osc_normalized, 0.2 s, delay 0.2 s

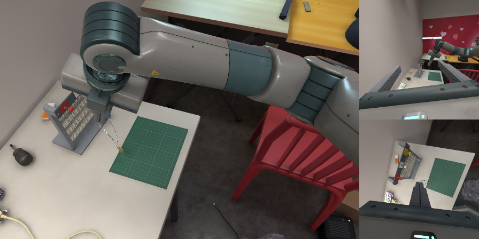R 660 -424 188, 38 -5 -93, -89 -29 -35, 1. L 593 47 392, 37 -93 -7, -92 -37 12, 128. Camera 357 -200 640, 27 -52 -81, -89 -46 0

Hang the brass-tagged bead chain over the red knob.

[0.039, 0.018, 0.034, 0.019, -0.031, -0.080, 1.00, 0.000, 0.000, 0.000, 0.000, 0.000, 0.000, -1.00]
